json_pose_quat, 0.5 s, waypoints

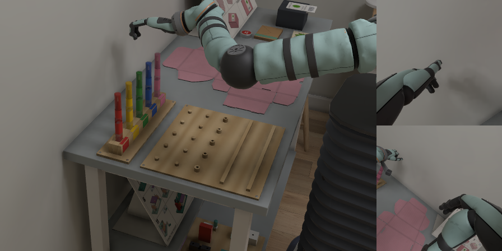R 419 -157 423, 0 0 -100, 100 0 0, 81, tips 13 -10 103, 18 89 104, 3 90 105. L 687 166 184, 45 14 -88, -84 -27 -47, 0, tips 54 -80 67, 19 -68 88, 4 -71 93. Base. Camera -19 1213 765, 39 -73 -56, -87 -50 5
{"right": {"position": [0.419, -0.157, 0.423], "rotation": [0.000, -0.707, -0.708, 0.000], "gripper": 0.081, "thumb": [0.013, -0.010, 0.103], "index": [0.018, 0.089, 0.104], "middle": [0.003, 0.090, 0.105]}, "left": {"position": [0.687, 0.166, 0.184], "rotation": [0.195, -0.784, 0.572, -0.142], "gripper": 0.000, "thumb": [0.054, -0.080, 0.067], "index": [0.019, -0.068, 0.088], "middle": [0.004, -0.071, 0.093]}, "base": [0.000, 0.000, 0.000]}

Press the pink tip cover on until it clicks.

{"right": {"rotation": [0.001, -0.707, -0.707, 0.000]}, "left": {"position": [0.686, 0.166, 0.110], "rotation": [0.194, -0.782, 0.575, -0.143], "index": [0.019, -0.067, 0.088], "middle": [0.004, -0.071, 0.094]}}
